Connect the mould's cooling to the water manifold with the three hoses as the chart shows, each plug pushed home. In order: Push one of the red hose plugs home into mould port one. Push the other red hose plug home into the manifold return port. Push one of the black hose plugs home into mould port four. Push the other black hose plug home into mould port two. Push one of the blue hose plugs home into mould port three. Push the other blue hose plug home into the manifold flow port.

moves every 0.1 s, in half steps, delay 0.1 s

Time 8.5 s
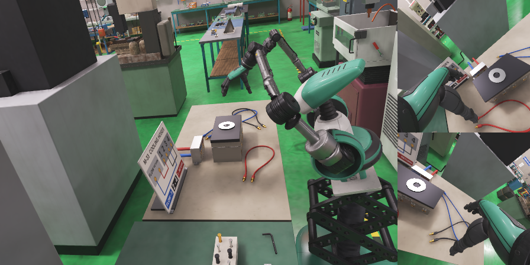C527 R566629671500600500403500525096t515488623i521606624m504606625r487607622l472604602e641647675 L531623588500600500597500476096t515512623i521394624m504394625r487393622l472396602e565615508

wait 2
Ri501500500r500489501l500498501
Ri502500500m501500500r500458494l502476507
Rm502500500r502437467l506446496
Rm502500500r503452448l507440467
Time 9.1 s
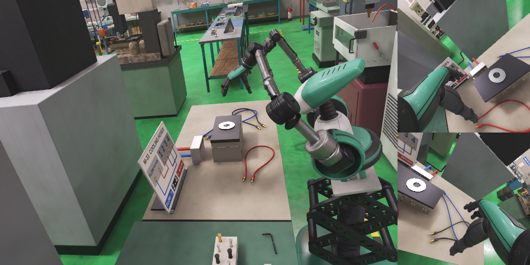C527 R566629671500600500403500525096t515488623i523605624m505606625r488560612l474574609e641647675 L531623588500600500597500476096t515512623i521394624m504394625r487393622l472396602e565615508

Ri501500500l505464455
Rl501491467
Rl500501486
Rr500500498l500501496
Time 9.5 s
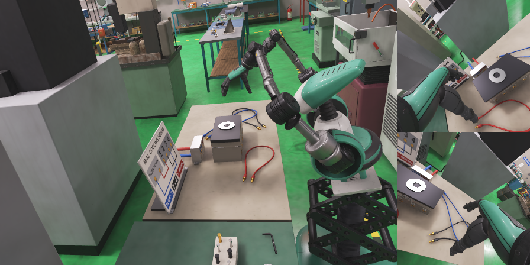C527 R566629671500600500403500525096t515488623i524605624m506606625r490540570l479538563e641647675 L531623588500600500597500476096t515512623i521394624m504394625r487393622l472396602e565615508

Rr500500496l500501497 L503506482503500498500
L507516454508500498500
R501498497 L509524425514502496500
L511530405516502495500
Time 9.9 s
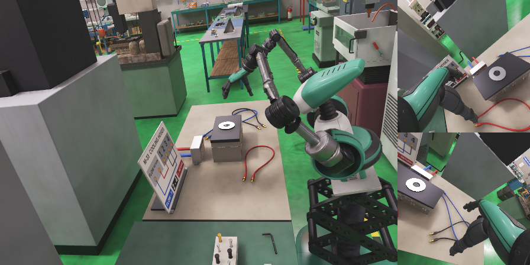C527 R566629671500600500403500525096t515488623i524605624m506606625r490540567l478539560e641647675 L533626580501600505597500475096t515512623i521394624m504394625r487393622l472396602e562617496

L514534399518502494500e487540373
L514536399518502494500e498546375
L514536399516502493500e505554380
L514534399516502492500e516560386
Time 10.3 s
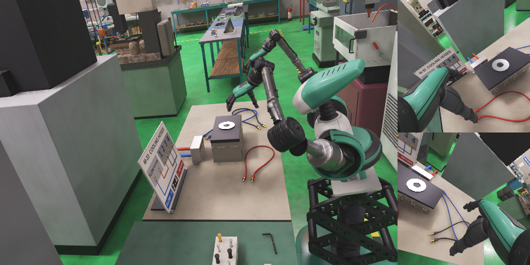C527 R566629671500600500403500525096t515488623i524605624m506606625r490540567l478539560e641647675 L536634559504598519597501474096t515512623i521394624m504394625r487393622l472396602e561627469

L514534399516502492500
L512536400518502494500
L512536400518500494500
L514536399516500492500
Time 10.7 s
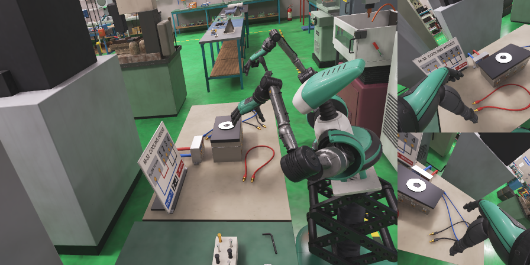C527 R566629671500600500403500525096t515488623i524605624m506606625r490540567l478539560e641647675 L539642538508595531596500473096t515512623i521394624m504394625r487393622l472396602e568643446

L512534400516502495500
L512534402516502495500
L511532409515502494500
L511528421513502495500
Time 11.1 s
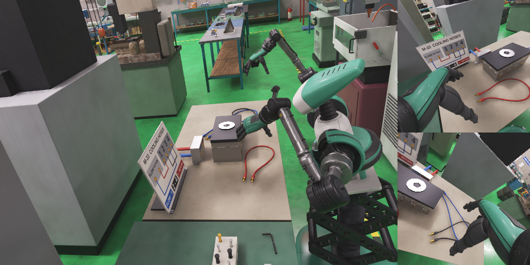C527 R566629670500600500403500525096t515488623i524605624m506606625r490540567l478539560e641647675 L542649519512590543596500472096t515512623i521394624m504394625r487393622l472396602e585660431

L509522437510500497500
L505516450508500498500
L504510467
hold
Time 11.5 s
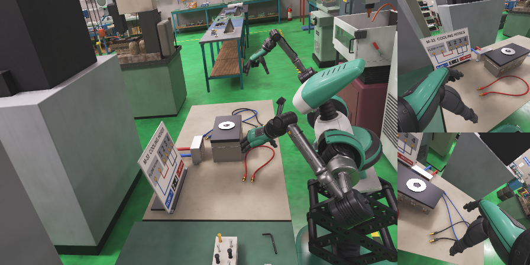C527 R567629670500600500403500525096t515488623i524605624m506606625r490540567l478539560e641647675 L543653508514587548596500472096t515512623i521394624m504394625r487393622l472396602e597668426

hold
L498500501500500500500
hold
B499501499
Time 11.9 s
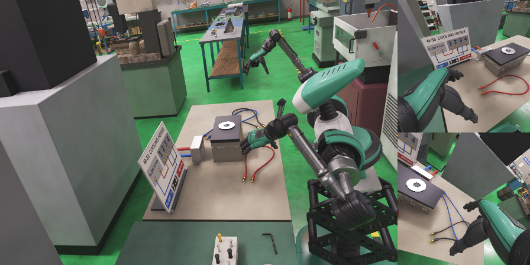C527 R566629671500600500403500525096t515488623i524605624m506606625r490540567l478539560e641647675 L543653508514587548596500472096t515512623i521394624m504394625r487393622l472396602e597668426

B492504495
B481511488
B469518481
B460523476
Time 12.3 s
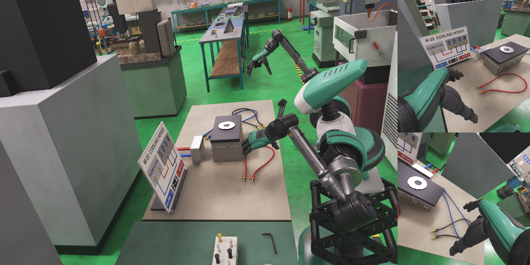C527 R576629668500600500404500528096t515488623i524605624m506606625r490540567l478539560e651647669 L547653506516587547595500469096t515512623i521394624m504394625r487393622l472396602e599668422

B455525473
B455526472
B459524474
B467519480
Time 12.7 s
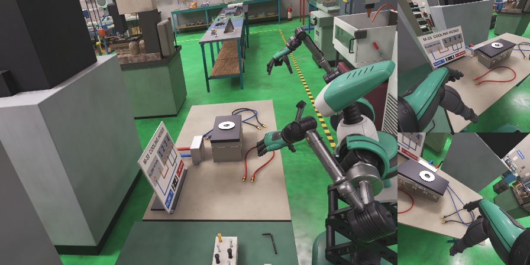C527 R602628657500600501406500535096t515488623i524605624m506606625r490540567l478539560e675647653 L561653498519587546592500462096t515512623i521394624m504394625r487393622l472396602e605668411

B478512487
hold
hold
hold
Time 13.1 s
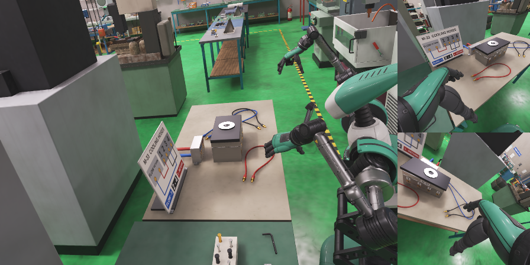C527 R609628654500600501407499537096t515488623i524605624m506606625r490540567l478539560e682647648 L564653496520587546591500459096t515512623i521394624m504394625r487393622l472396602e606668408

hold
hold
hold
hold
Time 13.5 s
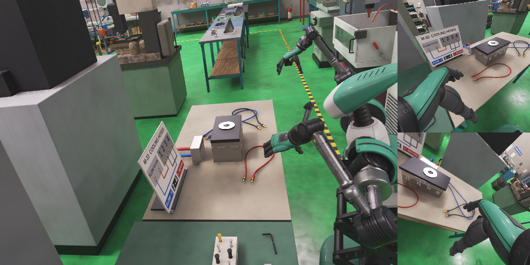C527 R609628654500600501407500537096t515488623i524605624m506606625r490540567l478539560e682647648 L564653495520587546591500459096t515512623i521394624m504394625r487393622l472396602e606668408

hold
hold
hold
R499500496i500498501
